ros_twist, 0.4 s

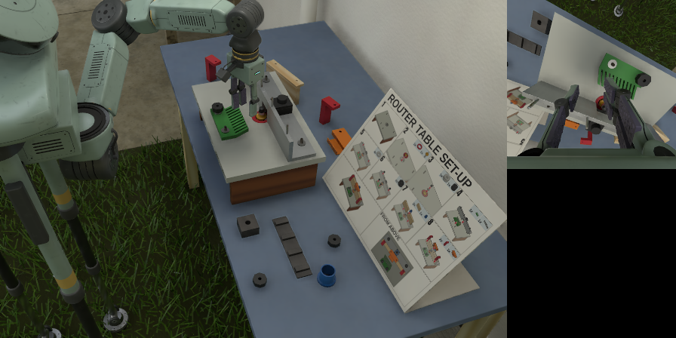R 628 84 240, 0 0 -100, -43 90 0, 42. Base. Camera 344 -894 1030, 21 67 -71, 96 -29 1

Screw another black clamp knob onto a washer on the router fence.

twist: {linear: {x: 0.072, y: -0.171, z: 0.040}, angular: {x: 0.00, y: 0.01, z: 0.72}}
gripper: {position: 0.042}
cmd_vel: {linear: {x: 0.000, y: 0.000}, angular: {z: 0.000}}
